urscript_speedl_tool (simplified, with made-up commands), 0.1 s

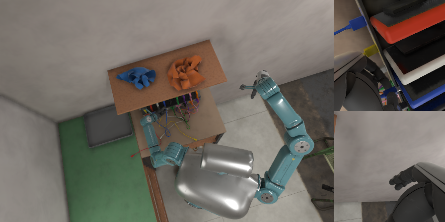R 344 999 464, 0 100 0, 39 0 92, 96, tips 15 -12 123, 21 106 124, 4 106 125. L -143 1559 572, 77 5 64, 6 -100 0, 1, tips 18 -35 106, 19 -58 108, 7 -45 63. Base. Camera 1653, -9 94 33, 100 9 0

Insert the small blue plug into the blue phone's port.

right: speedl(in_tool([0.000, 0.000, 0.000, 0.00, 0.00, 0.00]), a=5)
right: rq_move(0)
right: set_thumb([0.000, 0.000, 0.000])
right: set_index([0.000, 0.000, 0.000])
right: set_middle([0.000, 0.000, 0.000])
left: speedl(in_tool([0.009, -0.003, 0.003, 0.00, 0.00, 0.00]), a=5)
left: rq_move(255)
left: set_thumb([0.009, -0.040, -0.021])
left: set_index([0.010, 0.040, -0.019])
left: set_middle([0.000, 0.011, 0.010])
set_base([0.000, 0.000, 0.00])
